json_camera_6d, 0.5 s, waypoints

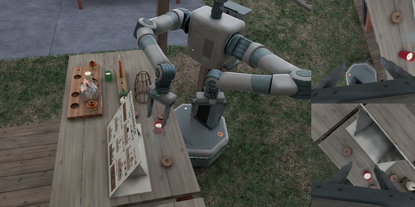R 4 76 1153, -15 80 58, -78 -45 44, 80. L 256 79 1241, -1 72 69, -100 0 -1, 128. Base. Camera 1065, 2 -72 -70
{"right": {"position": [0.004, 0.076, 1.153], "rotation": [-0.612, 0.385, -0.691, -0.777, -0.454, 0.436], "gripper": 0.080}, "left": {"position": [0.256, 0.079, 1.241], "rotation": [0.011, 0.693, -0.721, -1.000, 0.001, -0.014], "gripper": 0.128}, "base": [0.000, 0.000, 0.000]}

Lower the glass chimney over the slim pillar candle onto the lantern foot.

{"right": {"position": [0.008, 0.150, 1.218], "rotation": [-0.615, 0.377, -0.692, -0.775, -0.452, 0.443], "gripper": 0.080}, "left": {"position": [0.257, 0.078, 1.241], "rotation": [0.011, 0.695, -0.719, -1.000, 0.003, -0.013], "gripper": 0.128}, "base": [0.000, 0.000, 0.000]}
